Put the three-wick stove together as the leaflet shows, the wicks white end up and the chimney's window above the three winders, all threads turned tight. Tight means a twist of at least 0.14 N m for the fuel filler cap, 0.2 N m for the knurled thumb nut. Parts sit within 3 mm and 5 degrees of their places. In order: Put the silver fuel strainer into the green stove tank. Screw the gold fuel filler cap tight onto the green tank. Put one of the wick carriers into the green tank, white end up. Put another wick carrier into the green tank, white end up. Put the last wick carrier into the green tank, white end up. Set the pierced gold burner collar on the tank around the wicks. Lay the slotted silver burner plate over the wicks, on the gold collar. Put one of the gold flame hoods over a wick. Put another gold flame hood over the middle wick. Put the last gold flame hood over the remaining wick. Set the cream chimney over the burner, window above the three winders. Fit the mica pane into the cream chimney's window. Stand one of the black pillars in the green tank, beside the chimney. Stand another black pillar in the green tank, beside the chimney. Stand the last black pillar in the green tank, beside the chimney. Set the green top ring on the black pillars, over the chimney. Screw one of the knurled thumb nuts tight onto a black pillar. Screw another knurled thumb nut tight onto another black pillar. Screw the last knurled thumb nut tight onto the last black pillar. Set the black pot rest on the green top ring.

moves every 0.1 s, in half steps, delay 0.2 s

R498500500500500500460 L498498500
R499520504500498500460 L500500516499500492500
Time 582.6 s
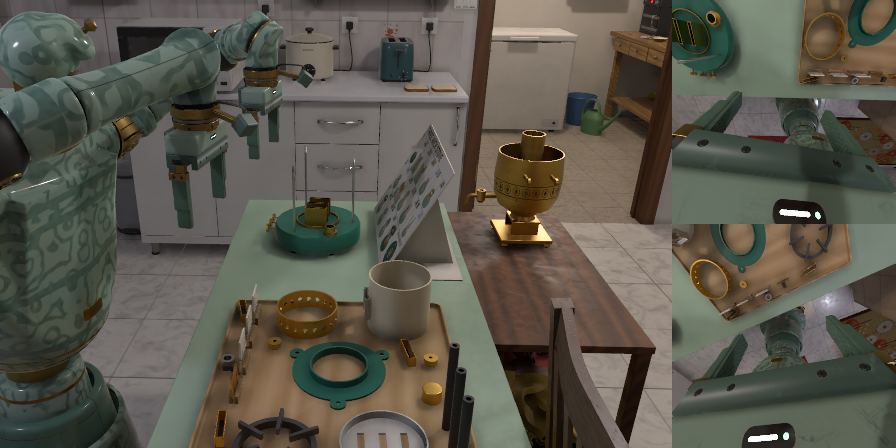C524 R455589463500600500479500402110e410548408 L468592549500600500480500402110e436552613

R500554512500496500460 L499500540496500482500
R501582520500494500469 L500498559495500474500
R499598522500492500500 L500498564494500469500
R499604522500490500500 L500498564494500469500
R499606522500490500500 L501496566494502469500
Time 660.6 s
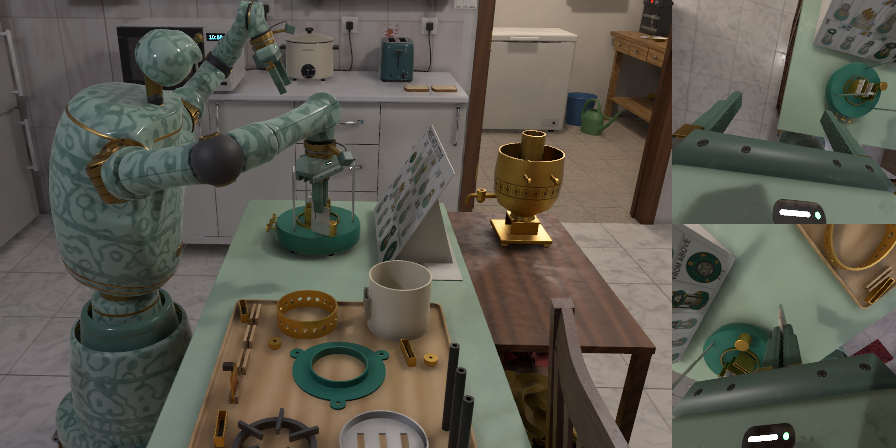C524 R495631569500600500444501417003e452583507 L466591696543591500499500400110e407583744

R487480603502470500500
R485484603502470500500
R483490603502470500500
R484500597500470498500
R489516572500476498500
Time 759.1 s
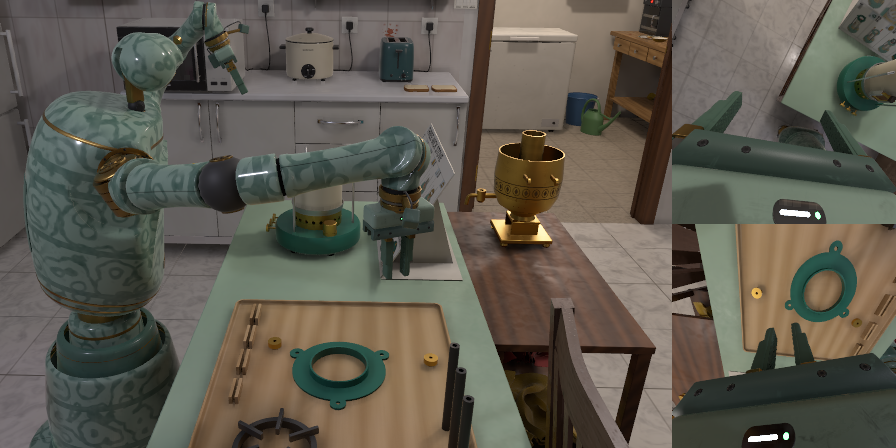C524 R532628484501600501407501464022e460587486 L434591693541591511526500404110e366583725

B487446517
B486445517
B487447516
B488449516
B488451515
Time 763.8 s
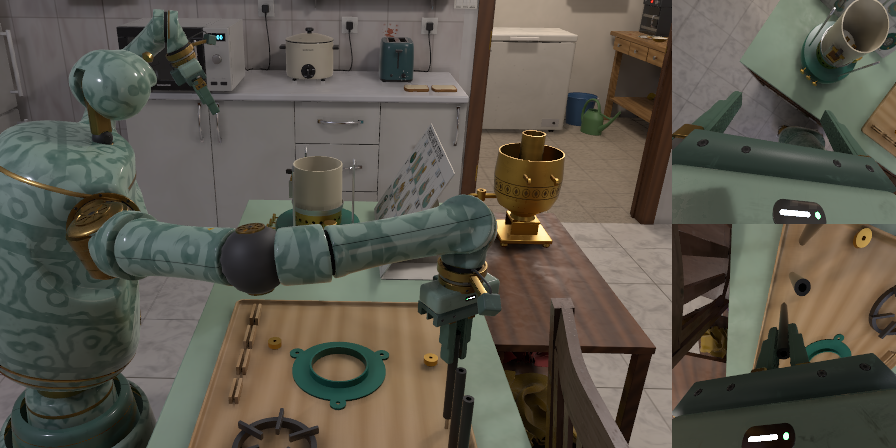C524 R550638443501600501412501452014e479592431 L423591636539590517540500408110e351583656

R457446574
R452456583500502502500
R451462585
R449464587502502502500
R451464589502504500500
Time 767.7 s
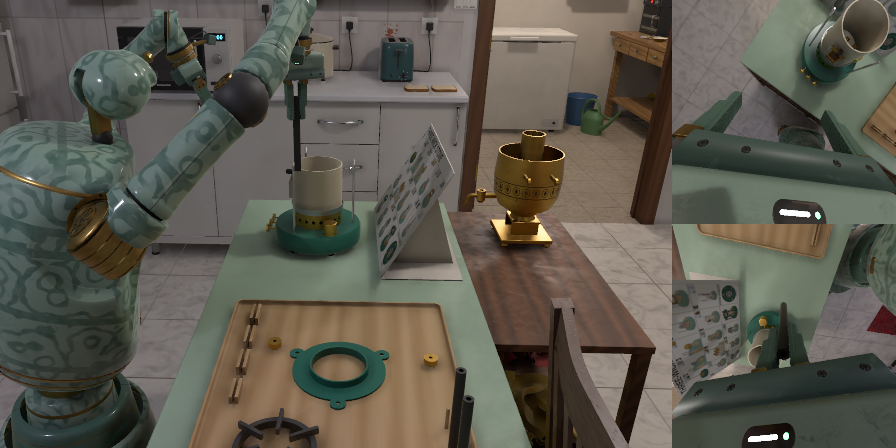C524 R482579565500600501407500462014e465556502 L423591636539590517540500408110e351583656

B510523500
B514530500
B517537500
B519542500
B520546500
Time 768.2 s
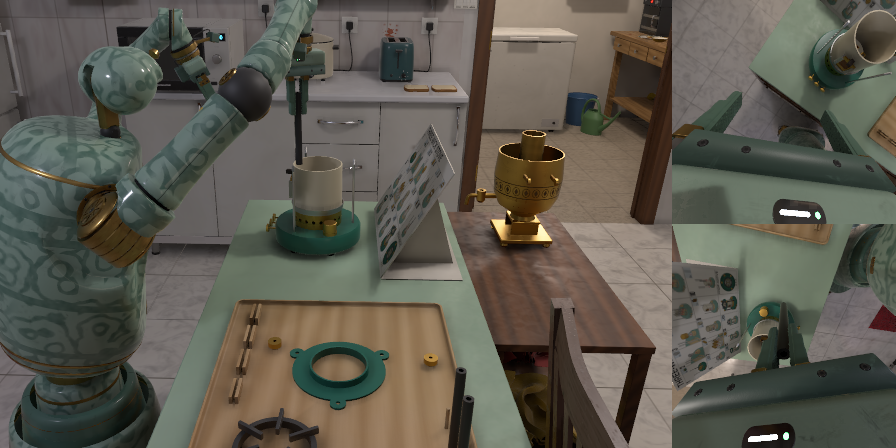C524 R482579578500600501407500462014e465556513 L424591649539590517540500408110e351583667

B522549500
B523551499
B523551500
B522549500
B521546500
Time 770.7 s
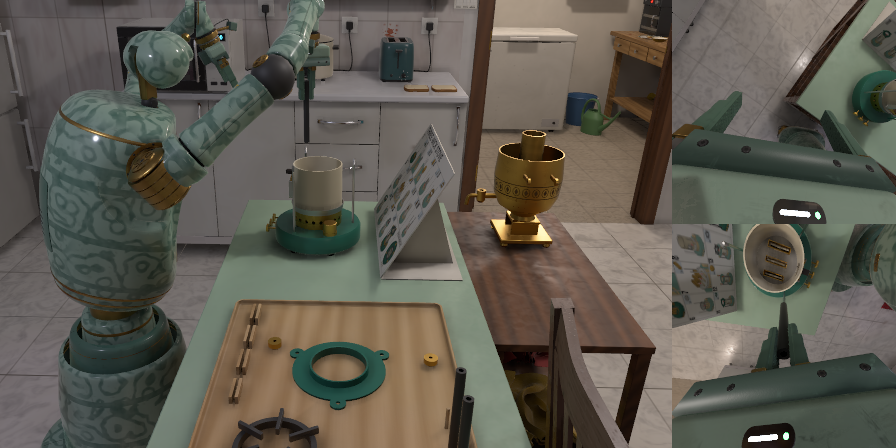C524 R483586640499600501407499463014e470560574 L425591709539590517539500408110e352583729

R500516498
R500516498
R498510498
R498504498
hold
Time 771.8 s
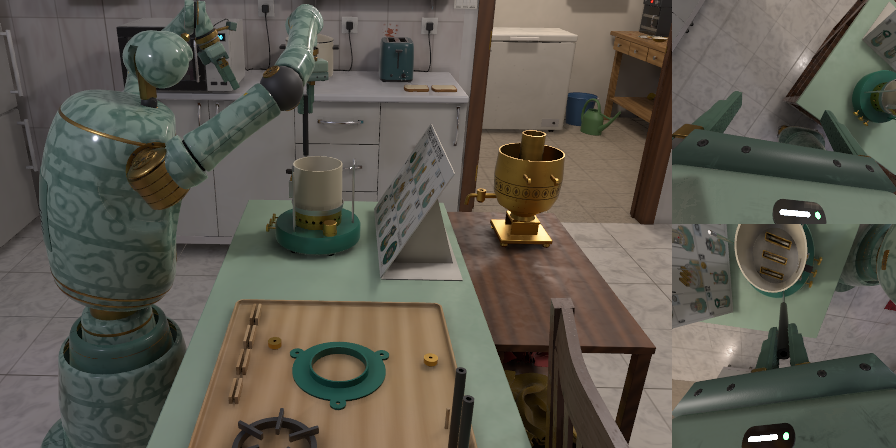C524 R482597641499600501407500463014e476567572 L424591709539590517539500408110e352583729

R500588500e531566492
R500588500e526564495
R498584500
R498568500
R500552498
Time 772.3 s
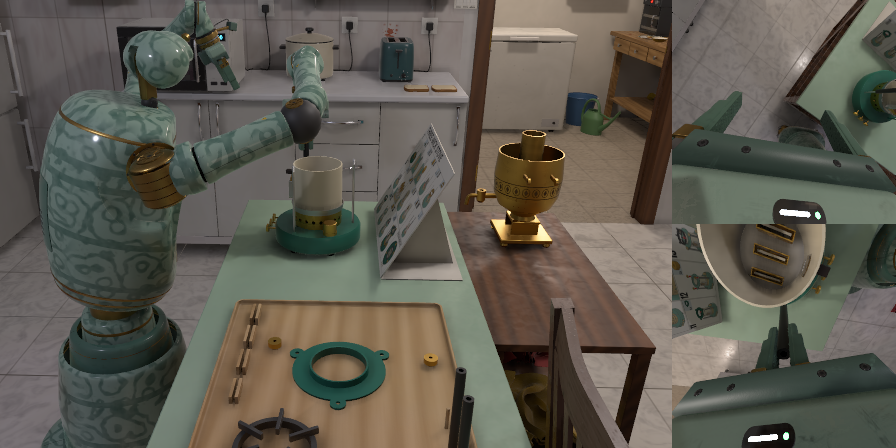C524 R482619641499600501407500463014e485584570 L424591709539590517539500408110e352583729

R500526498
hold
R498500500
hold
R500500500500500500511
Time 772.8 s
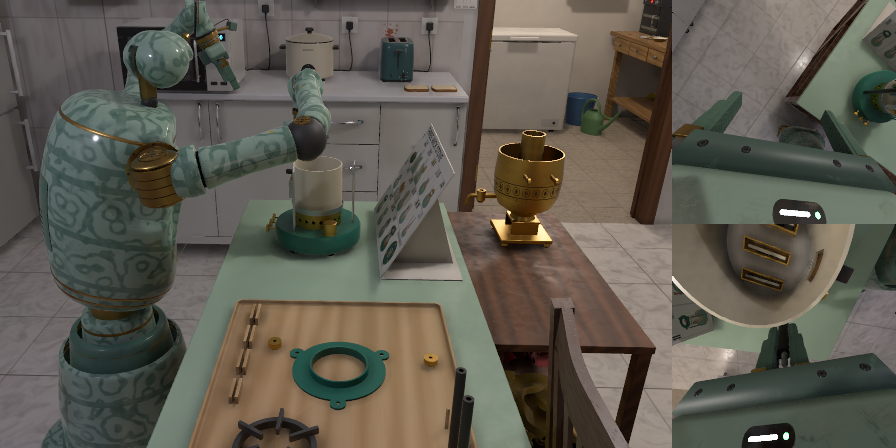C524 R482633641499600501407500463014e487591569 L424591709539590517539500408110e352583729

hold
hold
hold
hold
hold
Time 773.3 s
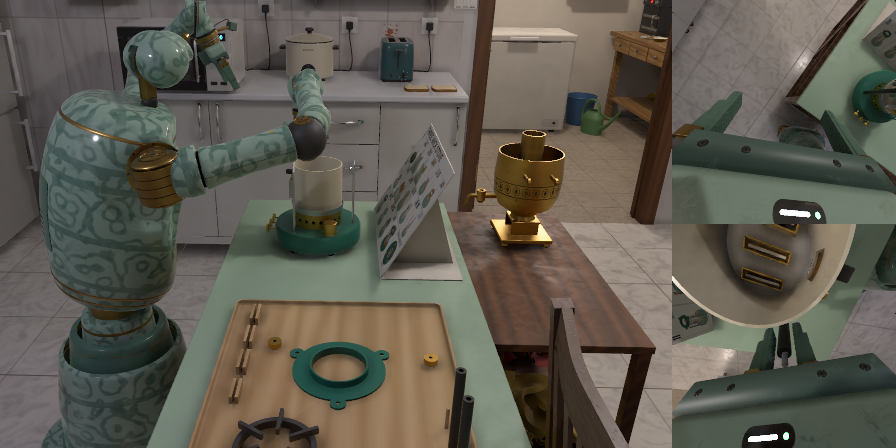C524 R482633641499600501407500463025e487591569 L424591709539591517539500408110e352583729

R498486500500500500504
R500472500
R500464500
R500456498
R500436498
R505420491
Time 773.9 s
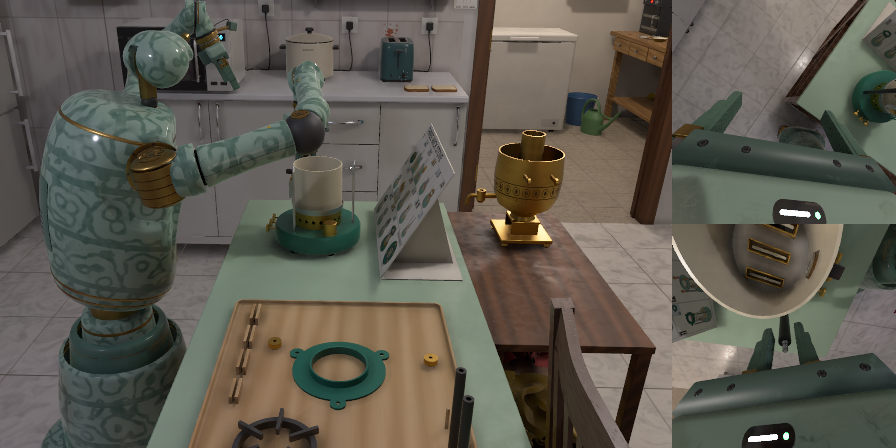C524 R483627641499600501407499463029e486588569 L424591709539590517539500408110e352583729

R521436459
R541466426500498500500e513484432
R553490410500496500500e519500417
R554500406e517504413
R552506406500498500500e513510414
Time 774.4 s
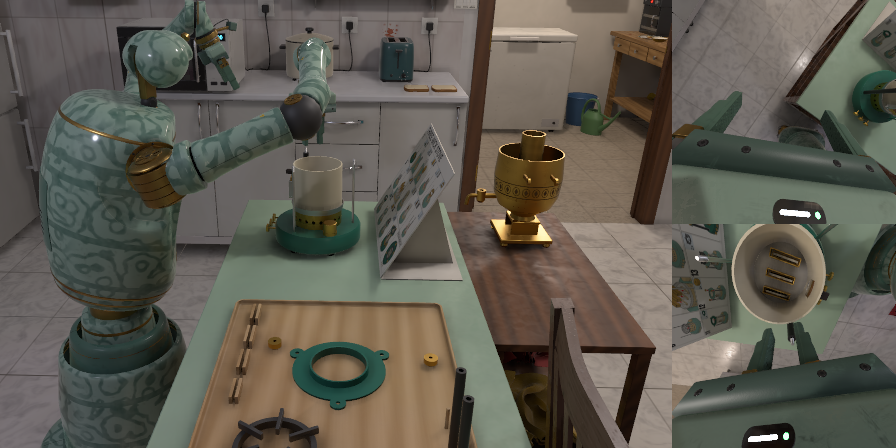C524 R487613633499600501407500462029e485578562 L424591709539590517539500408110e352583729

R552508406500496500500
R552508406498496500500
R554508406
R552508406498498500500
R552508406
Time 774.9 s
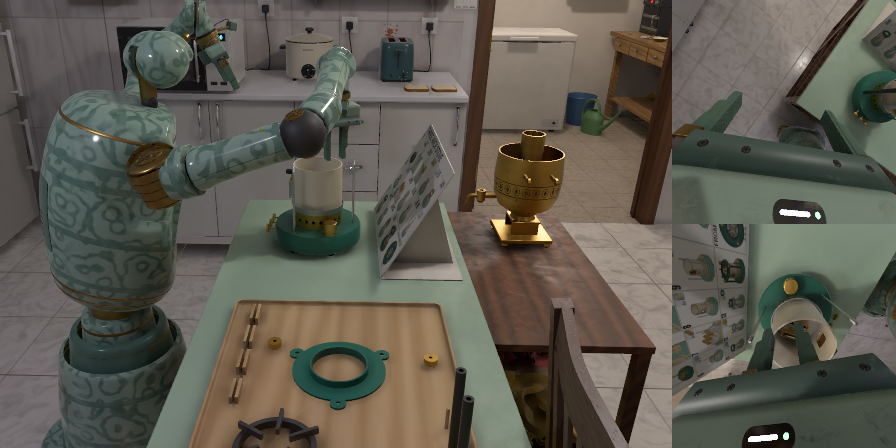C524 R503614605499600502409500459029e488580538 L424591709539590517539500408110e352583729

R554508406500496498500
R555508408
R553508408498498500500
R551508409498498500500
R552508406498496498500
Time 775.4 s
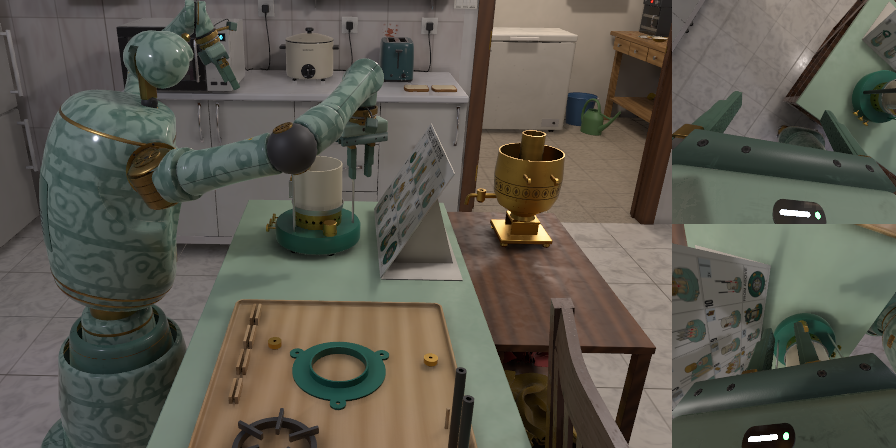C524 R518617580500600502410501457029e484582520 L424591709539590517539500408110e352583729

R554508406
R552508406
R553508408498498500500
R553508408498496500500
R555506408500496498500
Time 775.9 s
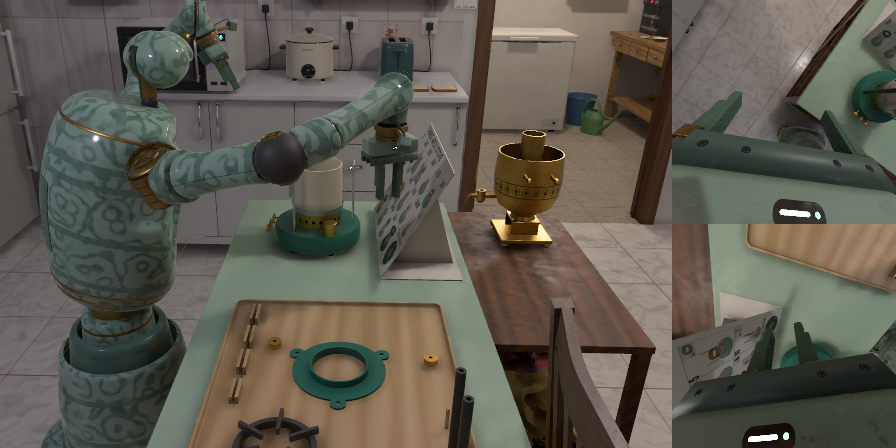C524 R533620554499600502411500455029e480583509 L424591709539590517539500408110e352583729

R553506408
R551508411498498498500
R543506426
R533504445498498498500
R518500471
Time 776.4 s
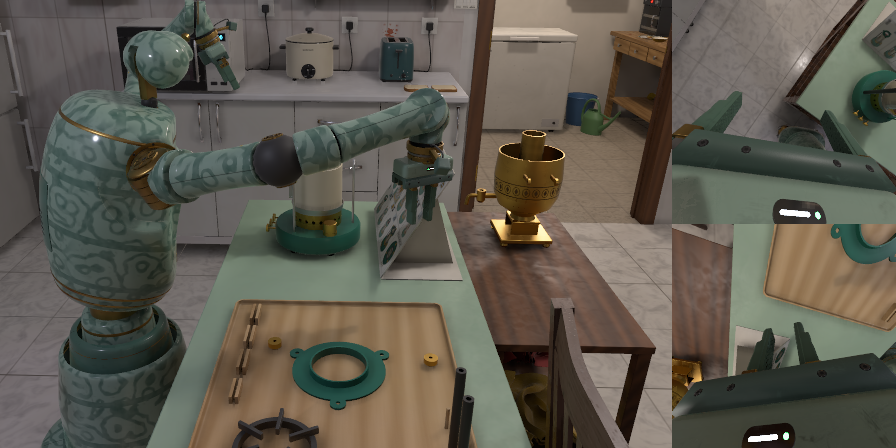C524 R547622530500600502412500452029e479584508 L424591709539590517539500408110e352583729

hold
hold
hold
hold
hold
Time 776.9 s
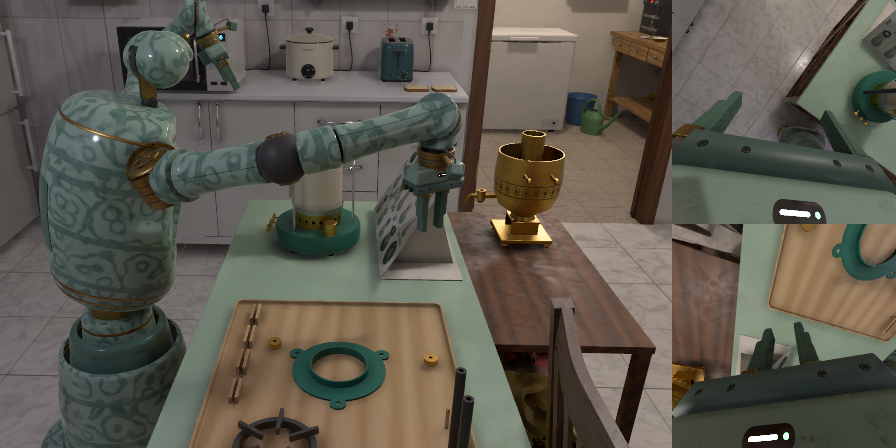C524 R550622524500600501413501451029e481584511 L424591709539590517539500408110e352583729

hold
R500500502
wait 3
B500499500
B498495500
B495489500
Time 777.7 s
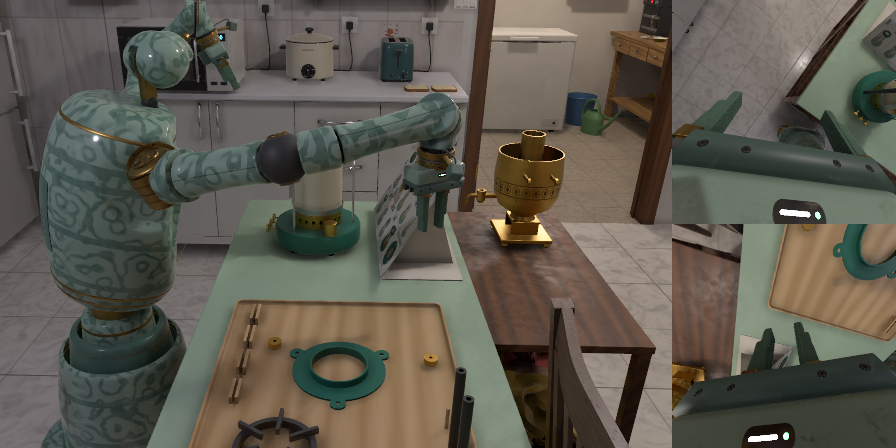C524 R550622525500600501413501451029e481584511 L424591709539590517539500408110e352583729

B492482500
B490476499
B488471499
B486467500
B483462500
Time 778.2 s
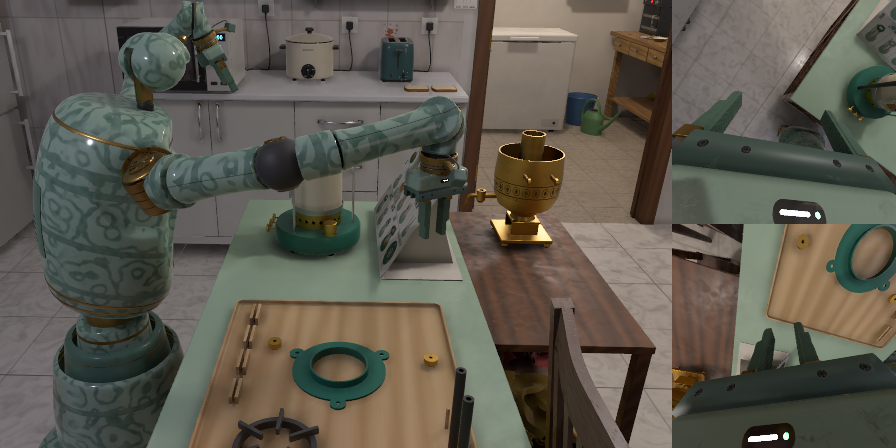C524 R550622515500600501413501452029e481584503 L425591699539590516539500408110e352583721

B482458499
B481455499
B479452499
B479451499
B479450500
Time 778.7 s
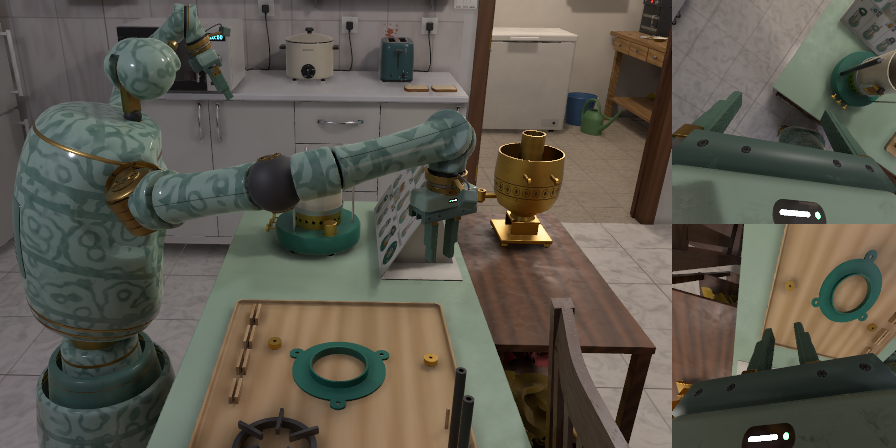C524 R551623490500600501412501452029e481584479 L425591674539591516539500408110e353583698

B478449499
B478450499
R498498498 B479451499
B480453499
B481457499
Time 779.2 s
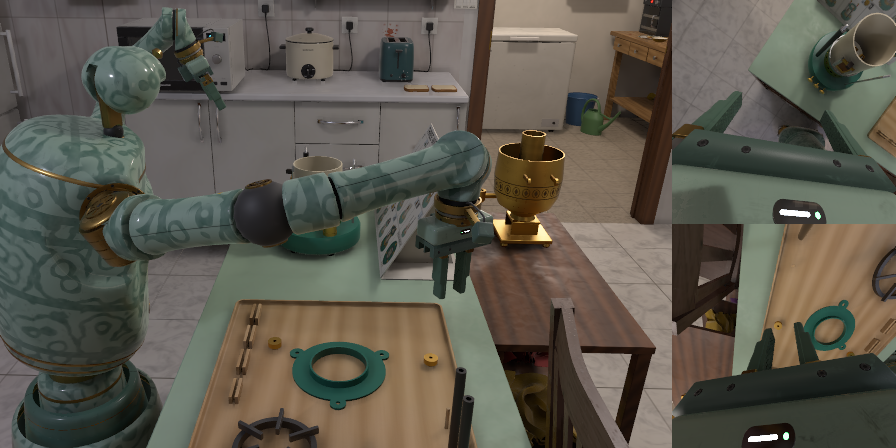C524 R550623460500600501412501452029e480584449 L425591644539590516539500408110e353583668

B483460500
B485464500
B487469499
B489474499
B491480500
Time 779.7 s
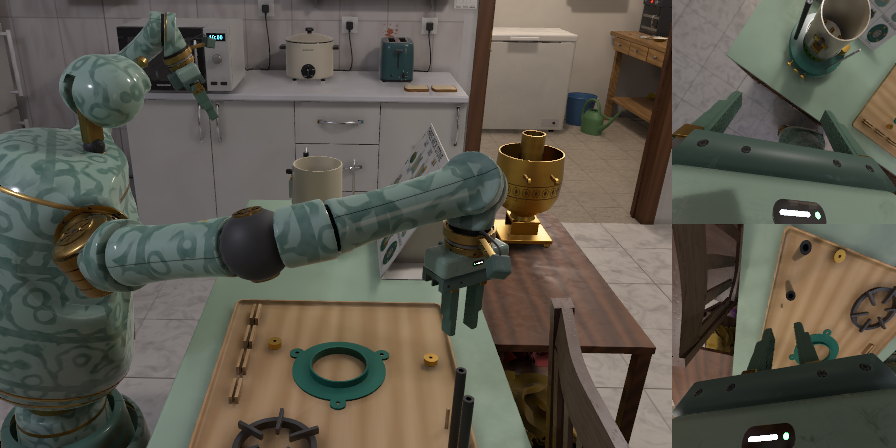C524 R550622435500600501412501452029e480584424 L426591620539590516539500408110e353583643

B494486500
B496492500
hold
hold
hold
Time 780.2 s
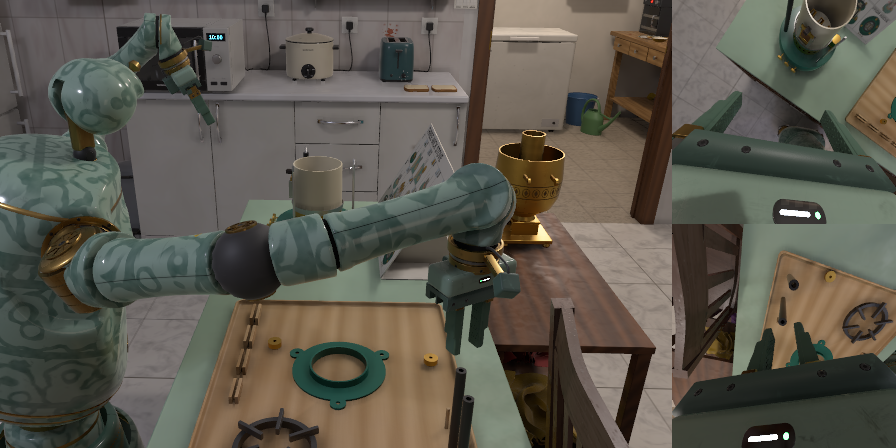C524 R550623426500600501412501452029e480584413 L426591611539590516539500408110e353583632

hold
hold
hold
R501532506
R501564510500498500500
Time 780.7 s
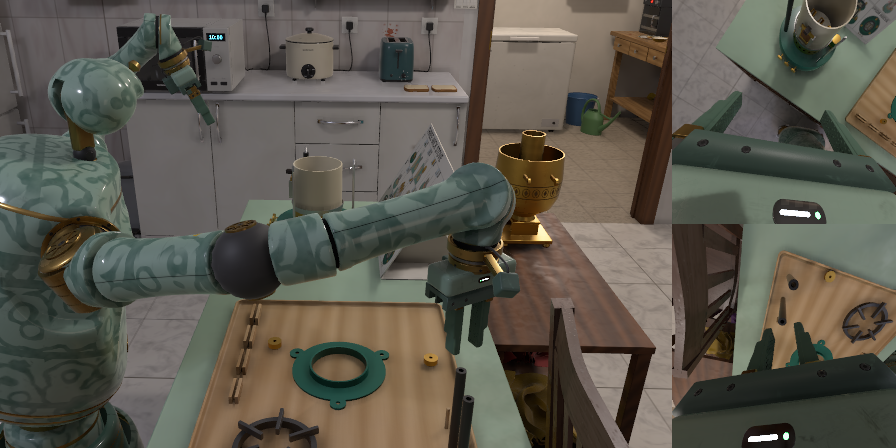C524 R550622426500600501412501452029e480584413 L426591611539590516539500408110e353583632

R501560506
R500540502
R498530500
R498530498
R500530498
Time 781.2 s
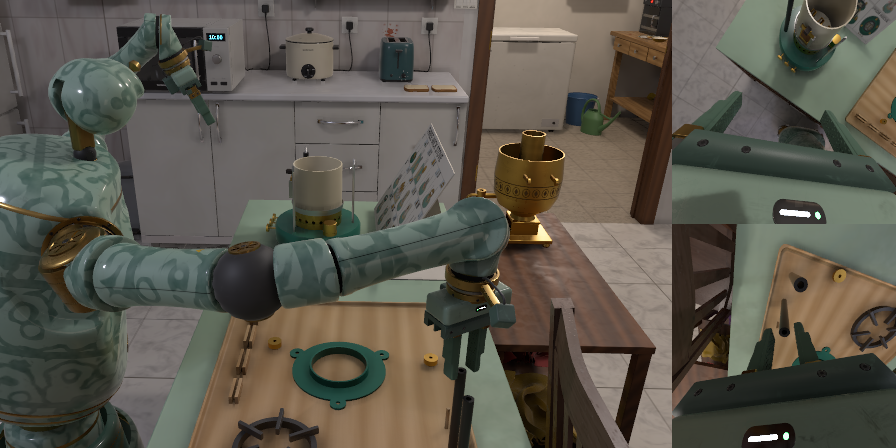C524 R550635428500600501413500452029e480590410 L426591611539590516539500408110e353583632

R500530498
R498528500
R498526500
R498516500
hold
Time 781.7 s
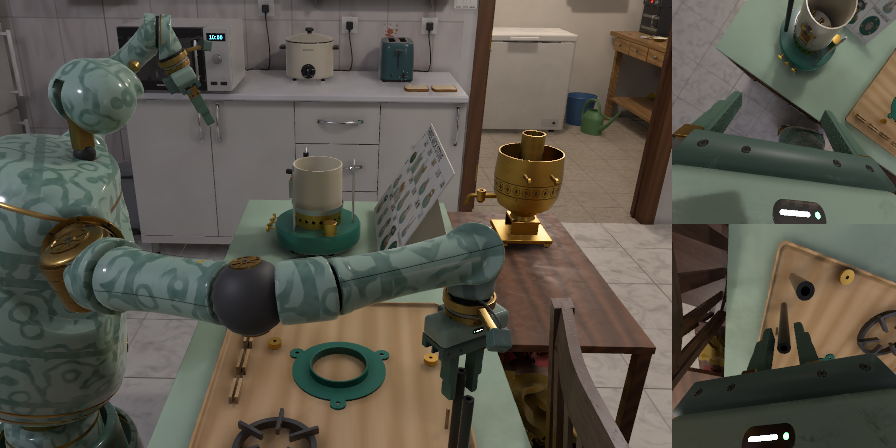C524 R550643428500600501412500452029e480594408 L426591611539590516539500408110e353583632

R500498500
hold
R500500500500500500472
hold
hold
hold
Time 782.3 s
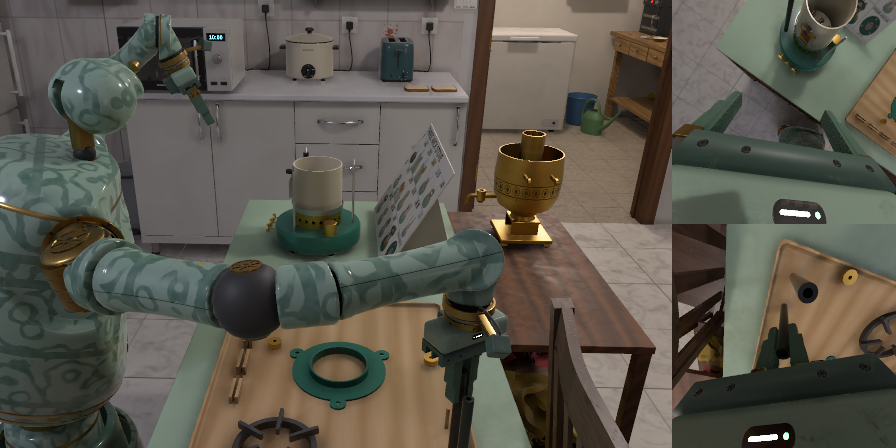C524 R550645428500600501413501452014e480595408 L426591611539590516539500408110e353583632

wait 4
R498498498
hold
hold
hold
R500486498
R500474498
R498466500
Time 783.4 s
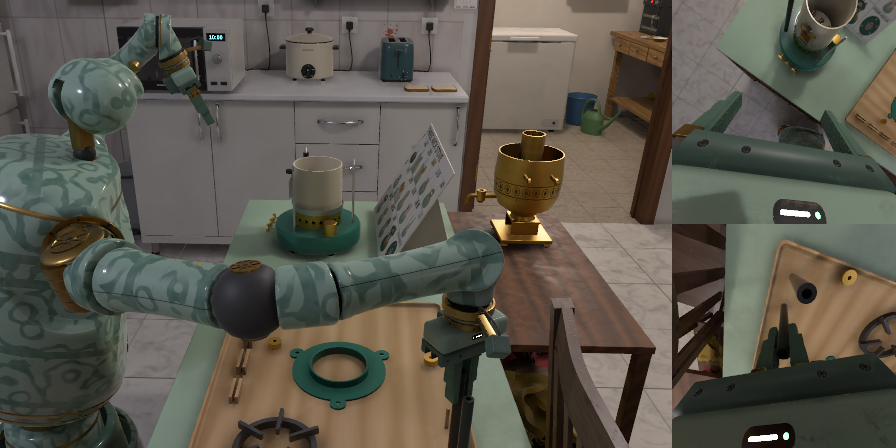C524 R550645427500600501413501452014e480595408 L426591611539590516539500408110e353583632

R496460502
R495444511500498500500
R489428522500494500500
R478428547500492500500
R469436569500490500500
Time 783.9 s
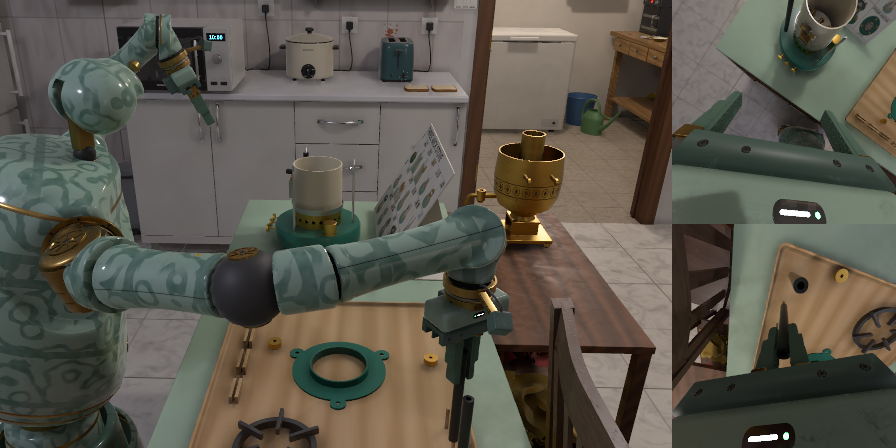C524 R550637428500600501413501451014e480590409 L426591611539590516539500408110e353583632

R464446579500488502500
R462450584500488502500
R463454586500490500500
R461454588500488500500
R461454586500488502500
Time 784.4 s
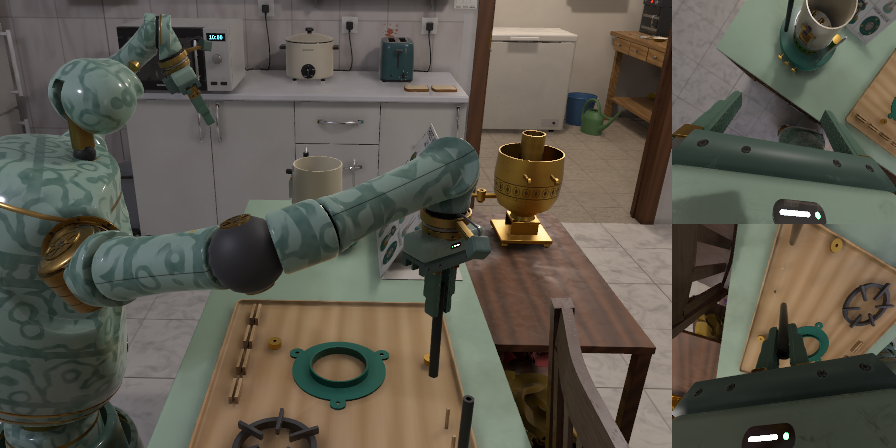C524 R542618446500600501418500443014e479581413 L426591611539591516539500408110e353583632

R460454584502488502500
R462452584502490500500
R462454584500490500500
R463454586500488500500
R461452586500488500500
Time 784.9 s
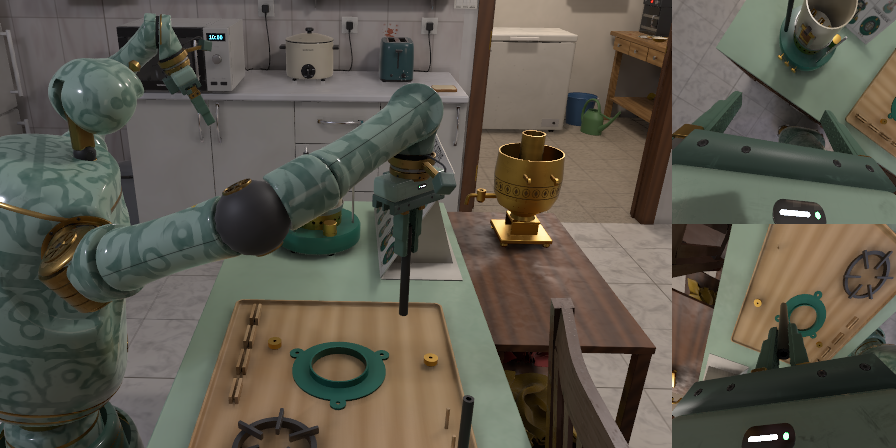C524 R532607467500600501424500435014e480573423 L426591612539591516539500408110e353583632

R460454584502488500500
R460454584502488500500
R462454584500490500500
R464456579500490500500
R470462566502492500500
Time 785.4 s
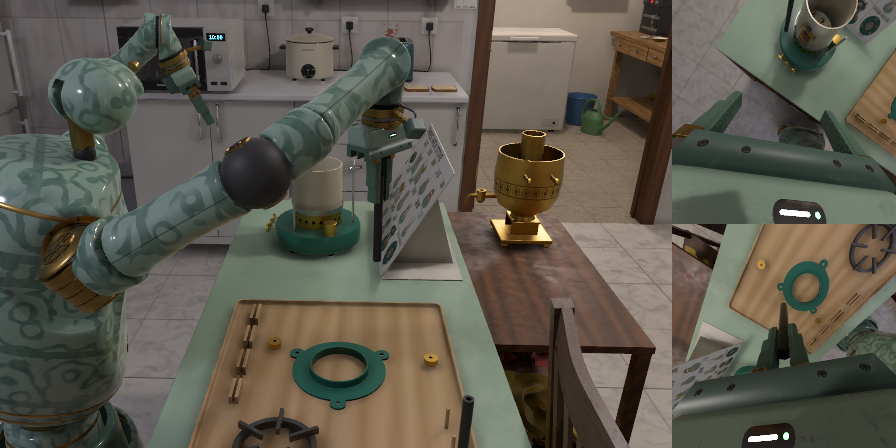C524 R522595491500600501432500427014e479564440 L426591611539590516539500408110e353583632

R476472549502494500500
R487484526
R497494506500498500500
hold
hold
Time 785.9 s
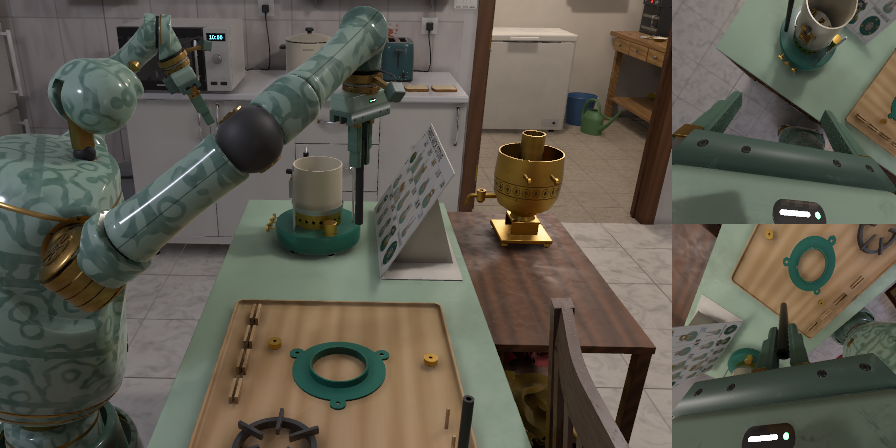C524 R514585509500600501437500422014e475559455 L425591612539590516539500408110e353583632

hold
B501503500
B504508500
B507514500
R499500504 B509520500
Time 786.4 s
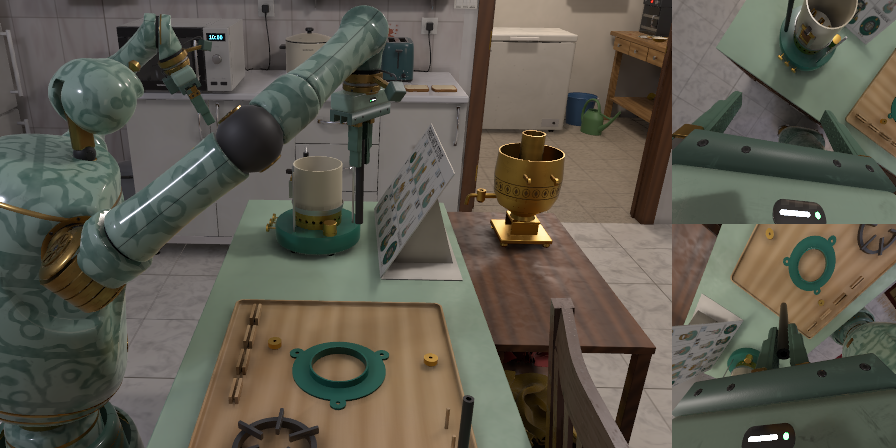C524 R514585509499600501438500422014e475559455 L425591612539590516539500408110e353583633

B511526501
B514531501
B516536500
B518540500
B519544501
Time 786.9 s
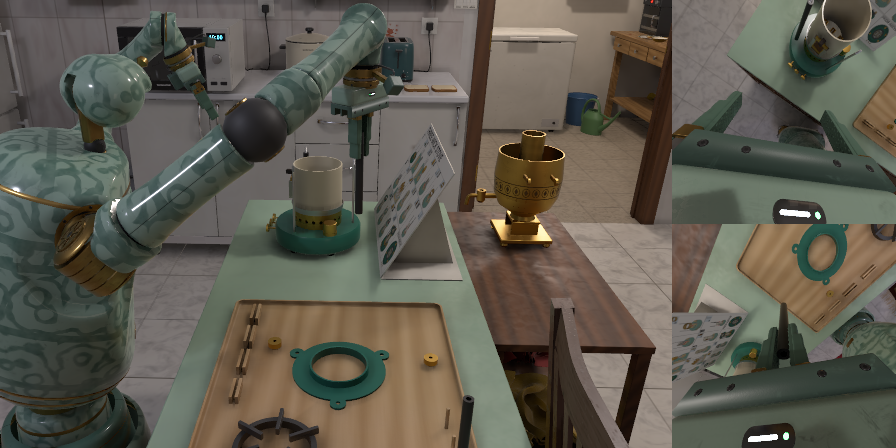C524 R514585523500600501438500422014e475559469 L425591625539590516539500408110e353583646

B521547501
B522550501
B523551501
B523552501
B523552501
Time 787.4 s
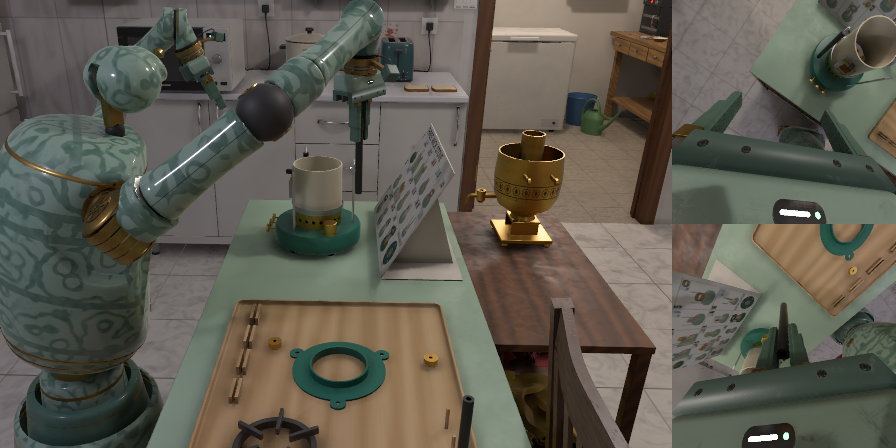C524 R515585547500600501438500422014e476559496 L426591649539590516539500408110e353583673

B523551501
B523550501
B521548501
B520546501
B519543501
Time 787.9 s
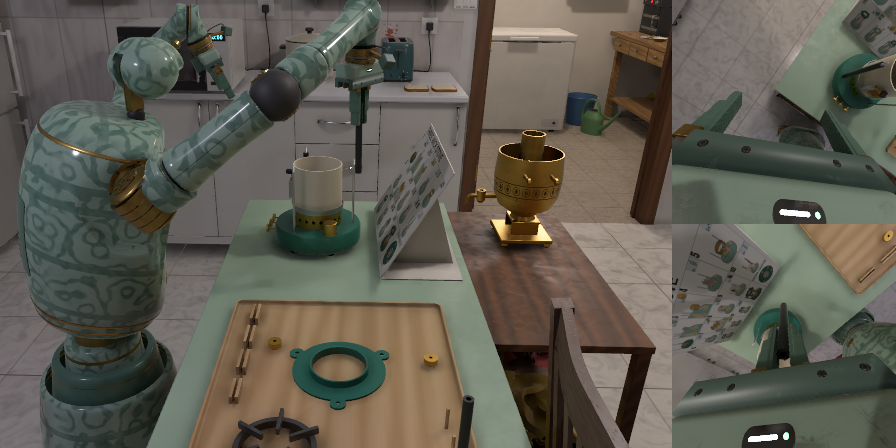C524 R515585582499600501438500421014e477559527 L426591683539591516539500408110e353583703

B518539500
B515534500
B513529501
B511523501
B508518500
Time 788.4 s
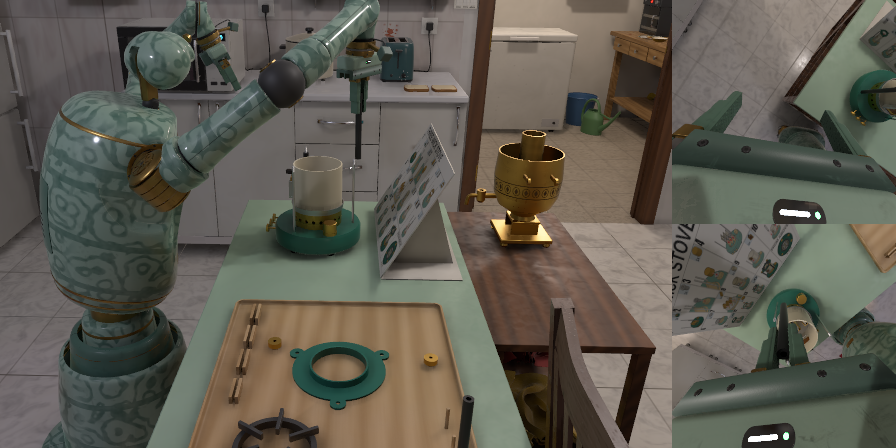C524 R516585606499600501439500421014e477559552 L426591708539591516539500408110e353583728

B505512500
B502506500
hold
hold
hold
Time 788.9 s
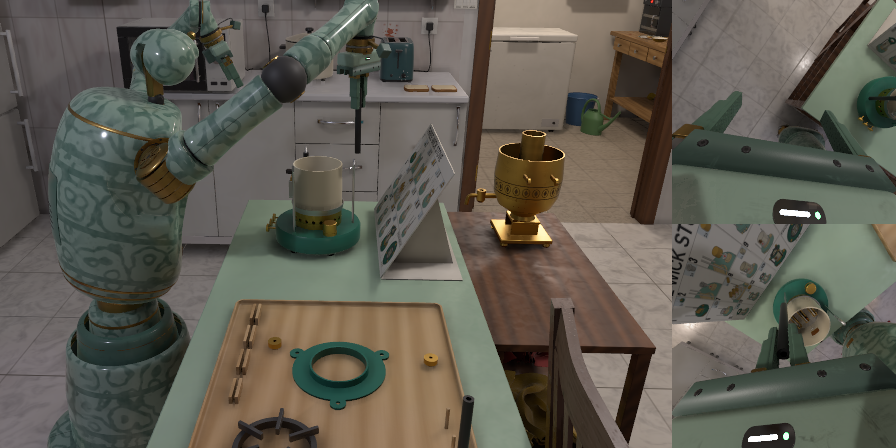C524 R515585616499600501439500421014e477559561 L426591717539591516540500408110e353583737

hold
hold
hold
R492502501
R486508504500500502500
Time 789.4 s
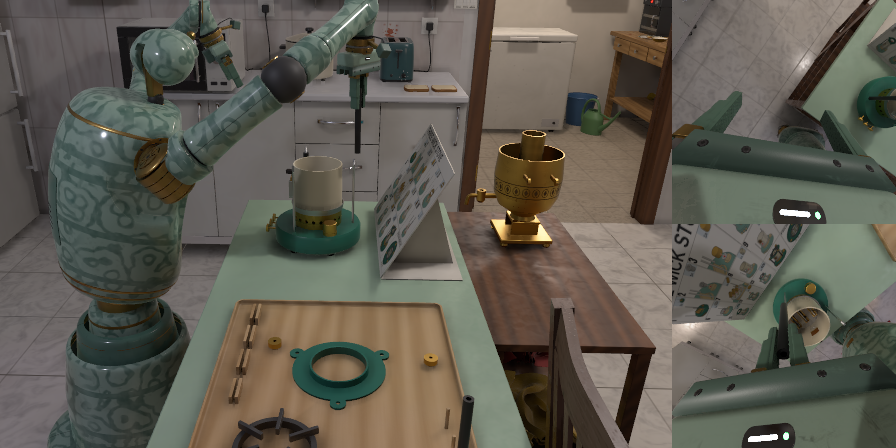C524 R515585616499600501439500421014e477559561 L426591717539590517540500408110e353583737

R488512504
R496516501
R498518498
R498516498
R498508500
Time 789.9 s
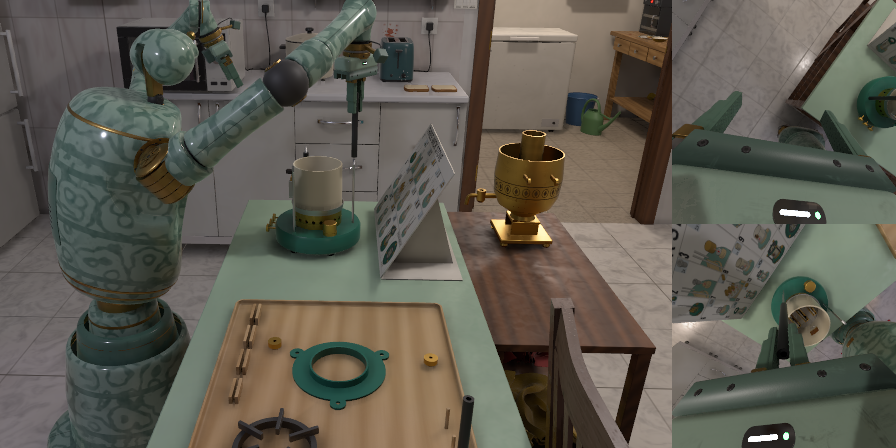C524 R514588616499600501439500421014e478560559 L426591717539590517540500408110e353583737

R500504500
hold
hold
hold
R498528498
R498562498
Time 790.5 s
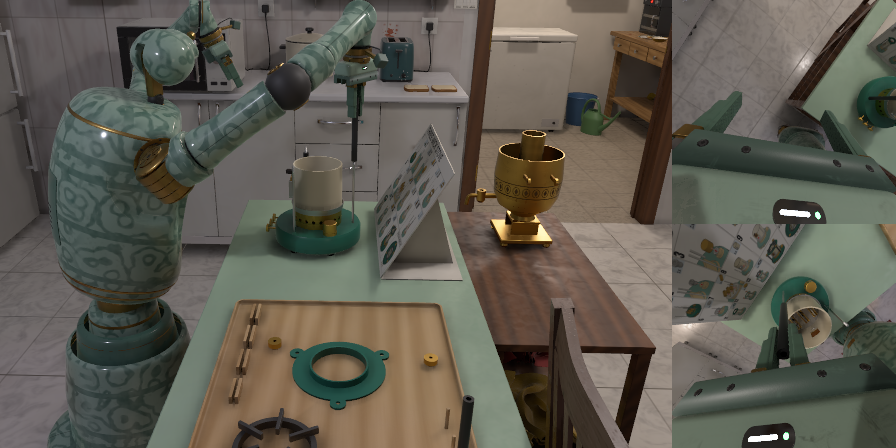C524 R514590616499600501439500421014e479562558 L426591717539590517540500408110e353583737

R500580498
R500584498
R498588498
R498588498500500500500
R500586500
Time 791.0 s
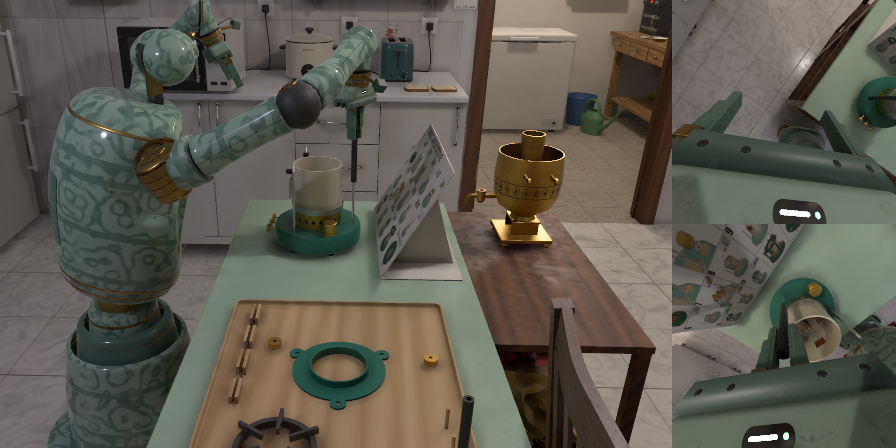C524 R514607616499600501439500421014e485571552 L426591717539591517540500408110e353583737

R500584500
R498570498
R498550498
R500526498
hold
